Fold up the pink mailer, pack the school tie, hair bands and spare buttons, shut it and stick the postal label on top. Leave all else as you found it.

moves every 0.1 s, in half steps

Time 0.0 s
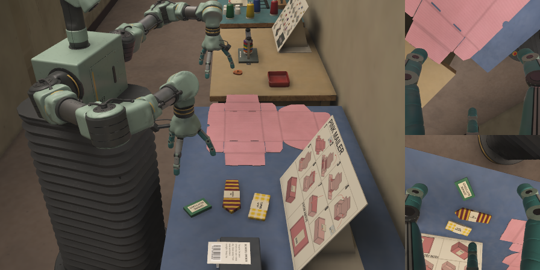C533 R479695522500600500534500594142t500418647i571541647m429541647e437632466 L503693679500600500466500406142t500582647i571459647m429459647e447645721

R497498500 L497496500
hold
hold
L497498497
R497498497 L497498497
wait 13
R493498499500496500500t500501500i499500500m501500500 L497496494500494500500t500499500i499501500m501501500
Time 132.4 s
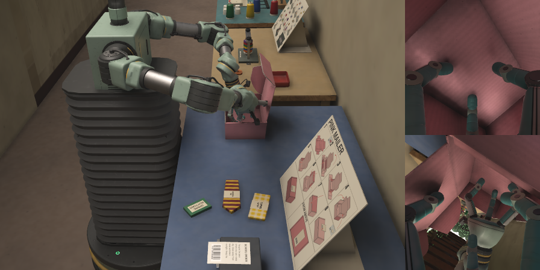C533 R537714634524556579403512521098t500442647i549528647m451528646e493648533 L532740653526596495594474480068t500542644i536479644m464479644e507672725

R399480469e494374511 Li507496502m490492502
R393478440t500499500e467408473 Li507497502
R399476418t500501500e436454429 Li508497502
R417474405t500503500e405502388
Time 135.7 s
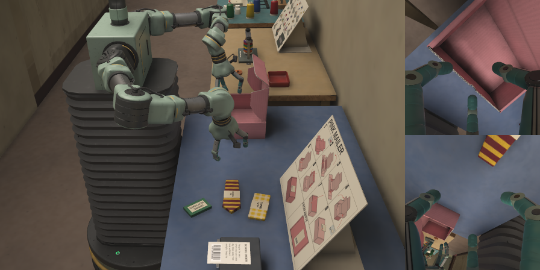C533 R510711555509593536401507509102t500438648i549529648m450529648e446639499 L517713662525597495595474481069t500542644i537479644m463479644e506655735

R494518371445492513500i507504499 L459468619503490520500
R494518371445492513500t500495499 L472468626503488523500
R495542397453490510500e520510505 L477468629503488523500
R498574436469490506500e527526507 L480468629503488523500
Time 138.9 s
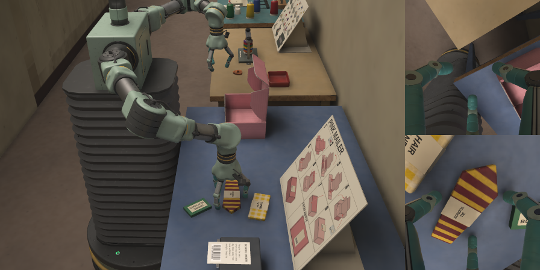C533 R509741528500600500400500501105t500439647i552530647m447530647e453648501 L507702707500600500600500494069t500543644i537479644m463479644e475646770

Rt500511500i494496500m507496500
Rt500513500i491495500m510494500
Ri491495500m510494500
Rt500505500i490495500m510494500
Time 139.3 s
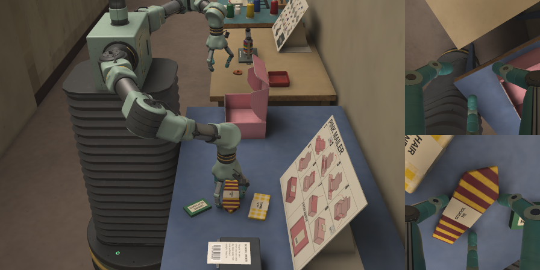C533 R509741528500600500400500501084t500451647i544526647m457525647e453648501 L507702707500600500600500494069t500543644i537479644m463479644e475646770

Rt500498500i496498500m504498500
Rt500491500i496497500m504498500
Rt500491500i496497500
Rt500508500i493496499m508495499
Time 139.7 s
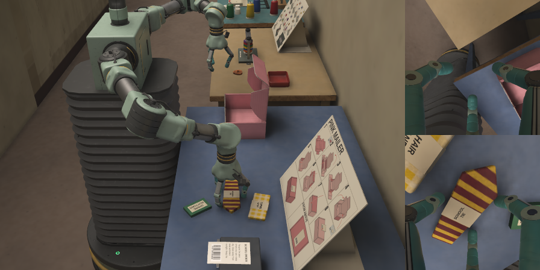C533 R509741528500600500400500501081t500444647i539523647m462522647e453648501 L507702707500600500600500494069t500543644i537479644m463479644e475646770

Rt500524497i480488494m521488494
Rt500534493i469482488m532482487
hold
Rt500525494i486487495m516484493
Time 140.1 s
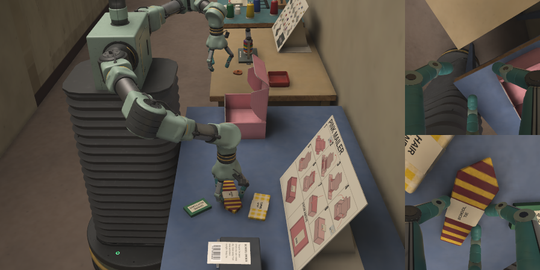C533 R509741528500600500400500501049t500454646i518518642m482519642e453648501 L507702707500600500600500494069t500543644i537479644m463479644e475646770

Rt500518497i503494502m502486499
Rt500514498i514495504m489489503
Rt500512498i516497503m488491502
Rt500510499i514498502m489494502
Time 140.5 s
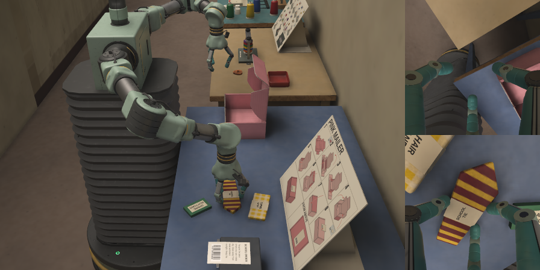C533 R509741528500600500400500501056t500454647i526520645m477518645e453648501 L507702707500600500600500494069t500543644i537479644m463479644e475646770

Rt500509499i510497501m491496501
Rt500507499i507497501m492498501
R499488501t500506500i505498501m494498501
R499450501
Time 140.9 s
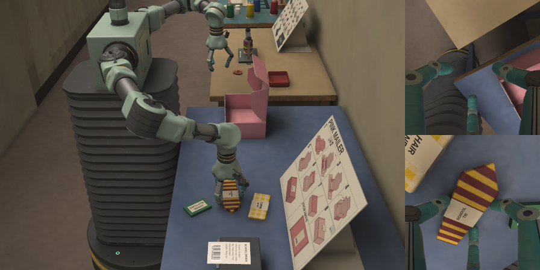C533 R509740528500600500400500501063t500454647i532521646m472519646e453648501 L507702707500600500600500494069t500543644i537479644m463479644e475646770

R499404501t500505499m496498500
R499368507t500505499i503498500m496498500
R496362518
R496392558i503499500e510456507
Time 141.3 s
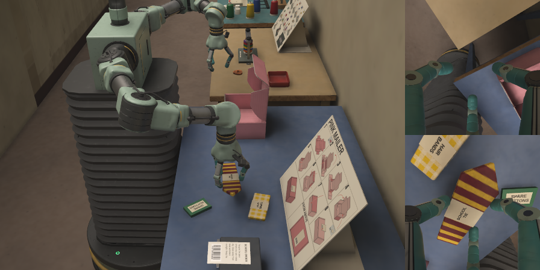C533 R509721530501600500400501501064t500454647i532521646m470520646e449642499 L507702707500600500600500494069t500543644i537479644m463479644e475646770

R497432598m497498501e544462521
R497468632t500504500
R497488643
R496496647m498498500
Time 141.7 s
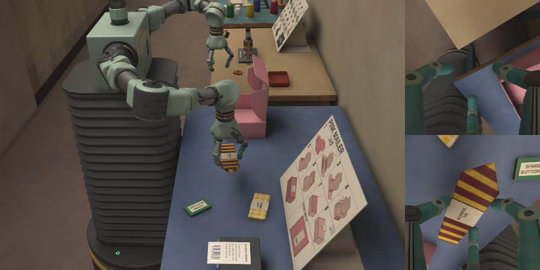C533 R509715550500600500400500501066t500454647i533522646m469520647e457637503 L508703707500600500600500494069t500543644i537479644m463479644e476645770

R496500647
R495500649500502497500
R496500647501502496500e604498577
R496498647500502494500e606500589
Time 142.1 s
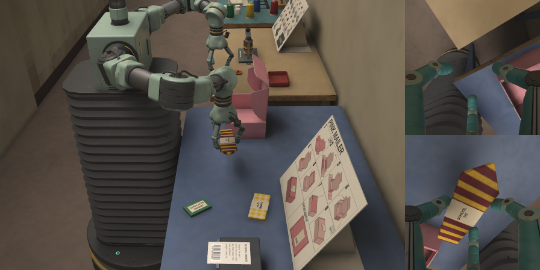C533 R509715575501600500400501502066t500454647i533522646m469520647e474636514 L507702707500600500600500494069t500543644i537479644m463479644e475645770

R496498647501500496500e601498596
R496498647501500496500
R495500646501500496500
R495498646501502493500
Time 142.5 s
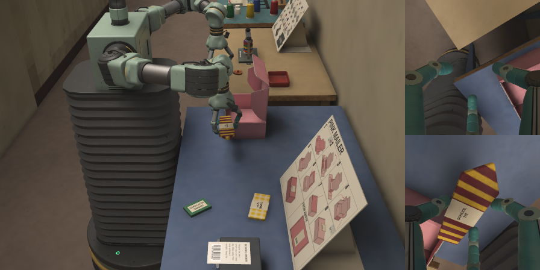C533 R509715600504600499400504502066t500454647i533522646m469520647e491636531 L507703707500600500600500494069t500543644i537479644m463479644e475646770

R495500646
R497498646501502493500
R496500644
R496498644500500494500
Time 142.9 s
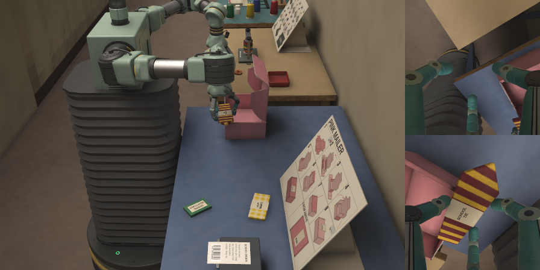C533 R509716624507600499400507503066t500454647i533522646m469520647e504638554 L507703707500600500600500494069t500543644i537479644m463479644e475646770

R500500643501500496500
R518502636501500496500
R544510618501500496500
R577524578501500496500
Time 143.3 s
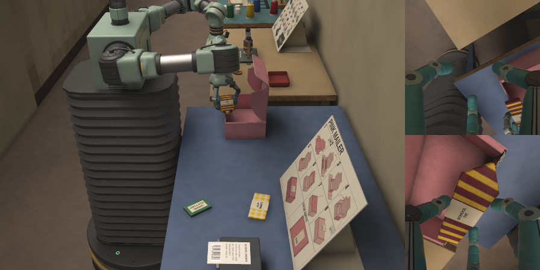C533 R513717647509600499400509503066t500454647i533522646m469520647e509640577 L507703707500600500600500494069t500543644i537479644m463479644e476646770

R598544537
R588578508
R559600497
R527586493
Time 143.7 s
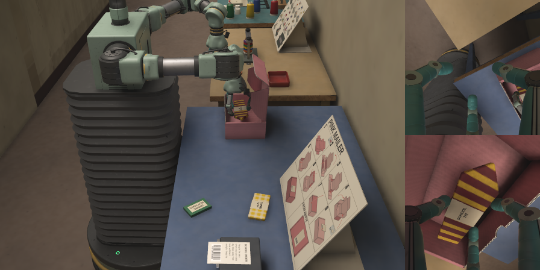C533 R527730650509600499400509503066t500454647i533522646m469520647e510648584 L507703707500600500600500494069t500543644i537479644m463479644e476646769

R508548494
hold
hold
hold
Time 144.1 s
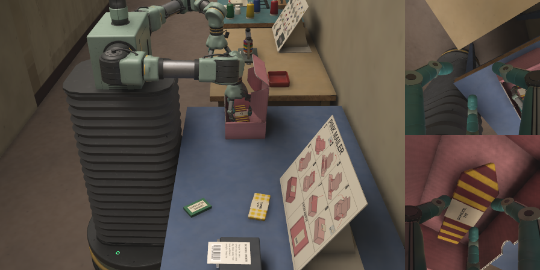C533 R527734650510599500401510503066t500454647i533522646m469520647e510653584 L507702707500600500600500494069t500543644i537479644m463479644e475646770

hold
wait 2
R499498496
hold
hold
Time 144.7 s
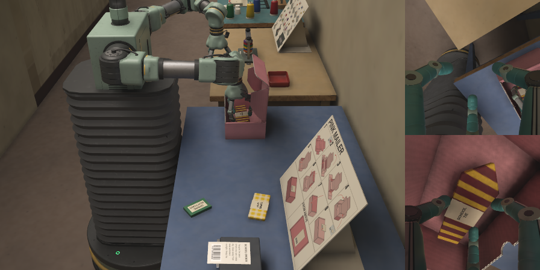C533 R528734649510599500401510503066t500454647i533522646m469520647e510653584 L507703707500600500600500494069t500543644i537479644m463479644e476646770

hold
R499512496
R497526497
R497532497
R499524499
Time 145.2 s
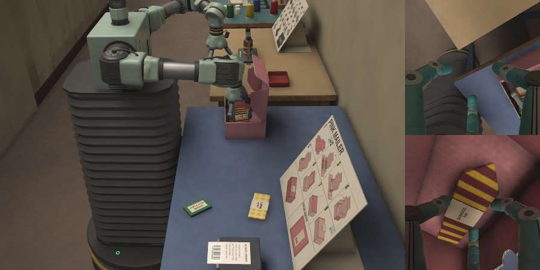C533 R527737649510600500401510503066t500454647i533522646m469520647e510655584 L507703707500600500600500494069t500543644i537479644m463479644e476646770

R499512499
R499504499
hold
hold
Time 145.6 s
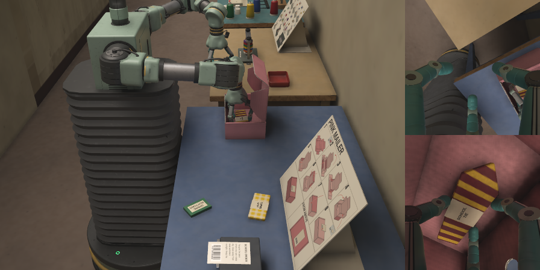C533 R528739649510599500401510503066t500454647i533522646m469520647e509657584 L507703707500600500600500494069t500543644i537479644m463479644e476646770

Rt500503500i502499500m499499500
Rt500501500i501500500
Rt500499500m499500500
Rt500498500i502501500m498501500
Rt500497500i504502500m496502500
Rt500496500i505502500m495502500
Rt500489500i513506500m485508500
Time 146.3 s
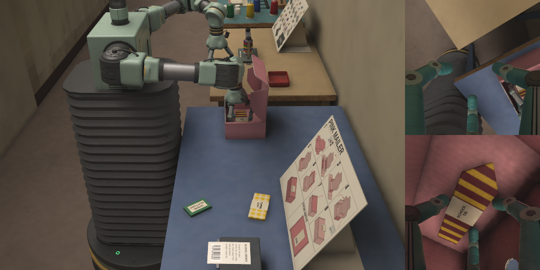C533 R528739649510599500401510503073t500450647i536524646m466522647e509657584 L507703707500600500600500494069t500543644i537479644m463479644e476646770

Rt500491499i513505500m485507500
Rt500496499
hold
hold
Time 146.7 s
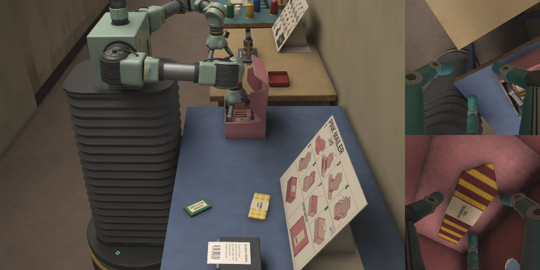C533 R528739649510599500401510503097t500443646i549528646m452529647e509657584 L507703707500600500600500494069t500543644i537479644m463479644e476646770

Rm499500500
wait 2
R500450497t500496500i504502500m496502500
R499402499t500495500i505503500m495503500
R486364495
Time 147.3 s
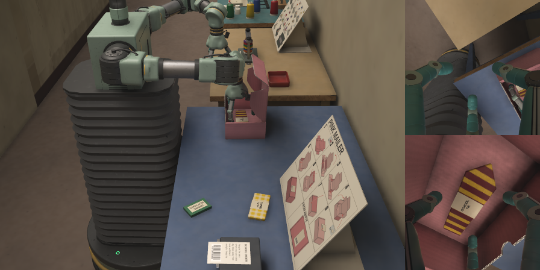C533 R528730649510599500401510503105t500439646i552531647m448531647e510652583 L507703707500600500600500494069t500543644i537479644m463479644e476646770

R460368486
R426400470i501500500m499500500
R403436450
R417468416500504503500e488470418
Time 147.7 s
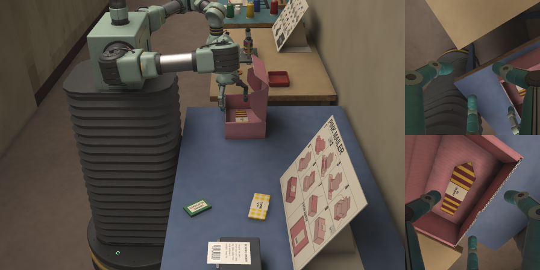C533 R516715644511599500401511503107t500438646i554531647m447531647e509639577 L507703707500600500600500494069t500543644i537479644m463479644e476646770

R451486385501506504500
R490494362500508506500
R510500353500508506500
R521500353500508506500
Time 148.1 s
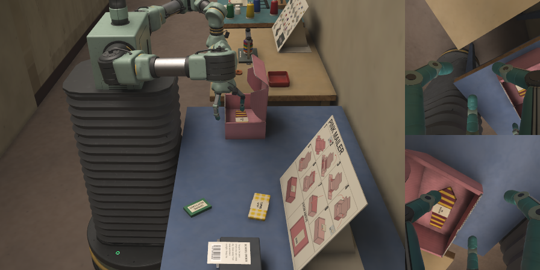C533 R514714622508600500401508507107t500438646i554531647m447531647e505637557 L507703707500600500600500494069t500543644i537479644m463479644e476646770

R524500353500508506500
R524498353500508506500
R524498353499508504500
R524500353499508504500
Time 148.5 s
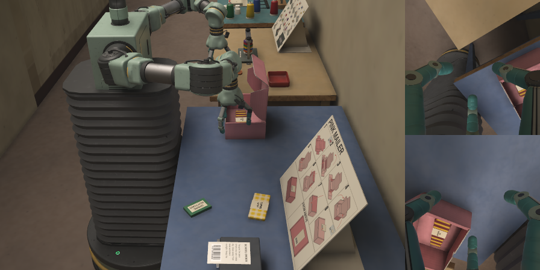C533 R518714598505600500401505512107t500438646i554531647m447531647e494637535 L507703707500600500600500494069t500543644i537479644m463479644e475646770

R524500353499508504500
R524500353501508504500
R524498353501508504500e428494427
R524500353501510504500e431496436
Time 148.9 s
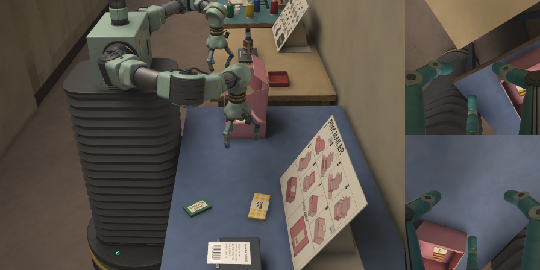C533 R522714573502600501401502516107t500438646i554531647m447531647e481637520 L507703707500600500600500494069t500543644i537479644m463479644e475646770

R524498353499510504500
R524498353499510504500
R525498354499508501500
R524500355499508501500
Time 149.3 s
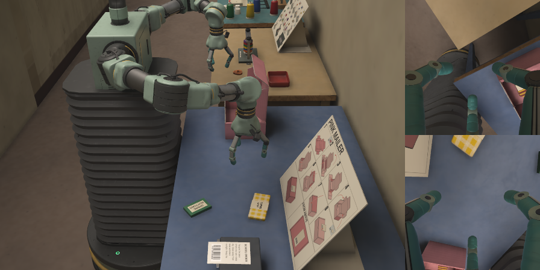C533 R527714548500600501402500522107t500438646i554531647m447531647e471637511 L507702707500600500600500494069t500543644i537479644m463479644e475645770

R522500354499510501500
R522502354499510501500
R522510360500510500500
R517542385499508499500
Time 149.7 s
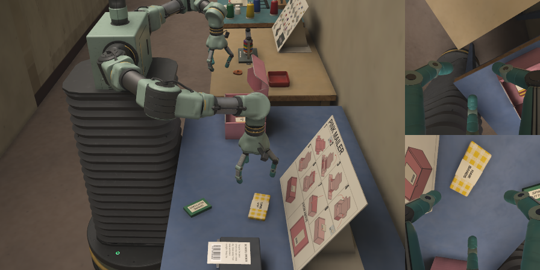C533 R531716524499600501404499527107t500438646i554531647m447531647e465638507 L507702707500600500600500494069t500543644i537479644m463479644e475645770

R512572419499506499500
R507566456
R501538482
hold
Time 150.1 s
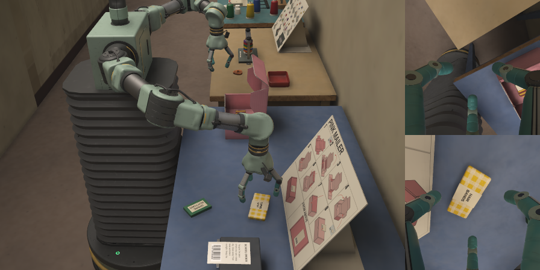C533 R532726516499600501404499529107t500438646i554531647m447531647e466644507 L507702707500600500600500494069t500543644i537479644m463479644e475645770

hold
hold
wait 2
R499498501
R499498504
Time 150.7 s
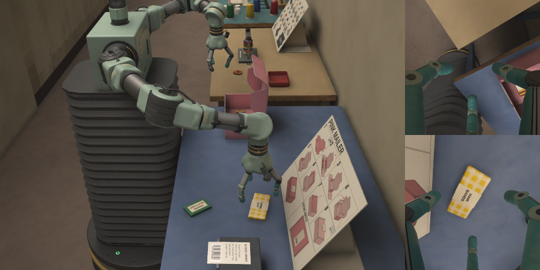C533 R532726516500600500404500529107t500438646i554531647m447531647e465644507 L507702707500600500600500494069t500543644i537479644m463479644e475645770

hold
R499496504
hold
hold
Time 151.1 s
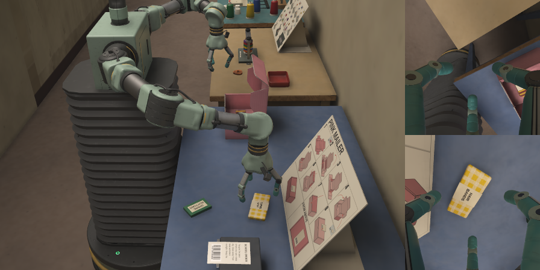C533 R532726516500600500404500529107t500438646i554531647m447531647e466644507 L507702707500600500600500494069t500543644i537479644m463479644e475645770

R499524499500498500500t500503500i497498500m502499500
R499552499t500511500i487493500m512493500
R499578499500496500500t500503500i496498500m503498500
R500578500t500510500i487493500m513493500
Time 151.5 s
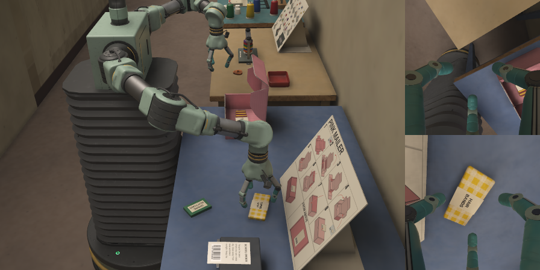C533 R532734516499600500404499528093t500445646i546527647m453527647e467648508 L507702707500600500600500494069t500543644i537479644m463479644e475645770

R497560500t500497500i504502500m497502500
R497536500
hold
R499502501
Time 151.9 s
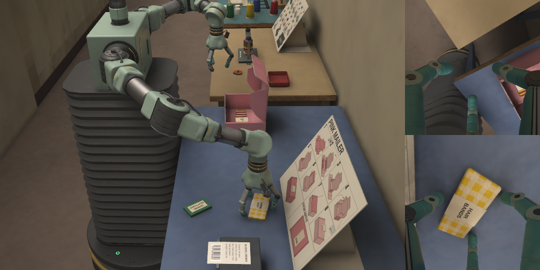C533 R532741516500600500404500527098t500443646i549528647m451529647e468652509 L507702707500600500600500494069t500543644i537479644m463479644e475645770

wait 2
Rt500510500i493496500m507496500
Rt500513500i490494500m510494500
Rt500512500i490494500m510494500
Rt500509500i490494500m510494500
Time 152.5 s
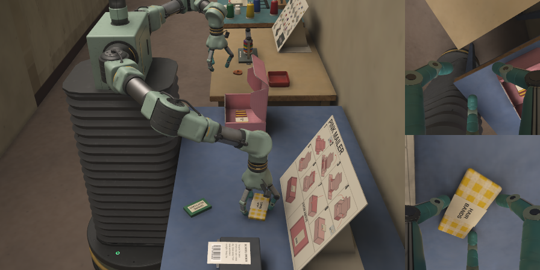C533 R532741516500600500404500527078t500454646i541524647m459524647e468652509 L507702707500600500600500494069t500543644i537479644m463479644e475645770

Rt500506500i491495499m509495499
Rt500517496i479488494m521488494
Rt500528491i469481487m531481487
Rt500528491i474481489m525482489
